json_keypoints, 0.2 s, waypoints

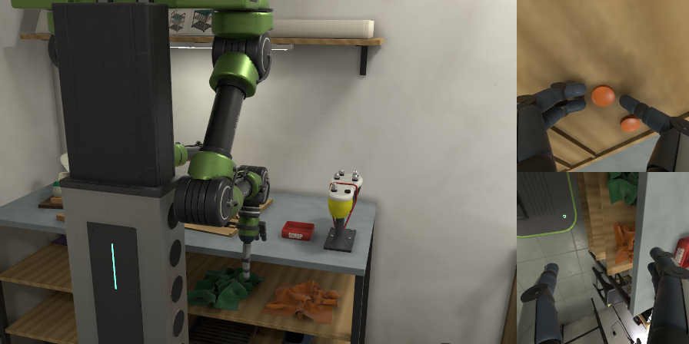R 181 -221 861, 37 0 -93, 93 0 37, 126, tips 0 -75 146, 12 74 147, -12 74 147. L 663 11 812, 0 0 -100, 62 -79 0, 42, tips 0 30 130, 12 -29 131, -12 -29 131. Base. Camera -1051 -589 1498, 92 27 -29, 28 -96 1
{"right": {"points": [136.2, -220.9, 972.3, 113.2, -220.8, 833.8, 248.8, -221.0, 888.3], "thumb": [0.0, -74.9, 145.6], "index": [11.5, 73.7, 146.7], "middle": [-11.5, 73.7, 146.7]}, "left": {"points": [663.3, 11.7, 932.3, 682.2, -13.1, 812.4, 644.1, 35.5, 812.2], "thumb": [0.0, 30.0, 129.5], "index": [11.5, -28.8, 130.9], "middle": [-11.5, -28.9, 130.9]}, "base": [0.0, 0.0, 0.000]}

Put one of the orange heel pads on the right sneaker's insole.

{"right": {"points": [136.1, -221.0, 972.2, 113.2, -221.0, 833.6, 248.7, -221.1, 888.3], "thumb": [0.0, -74.8, 145.6], "index": [11.5, 73.6, 146.8], "middle": [-11.5, 73.6, 146.8]}, "left": {"points": [662.9, 11.7, 928.1, 682.1, -13.1, 808.3, 644.0, 35.4, 808.0], "thumb": [0.0, 30.8, 129.9], "index": [11.5, -29.7, 131.0], "middle": [-11.5, -29.7, 130.8]}, "base": [0.0, -0.1, 0.000]}
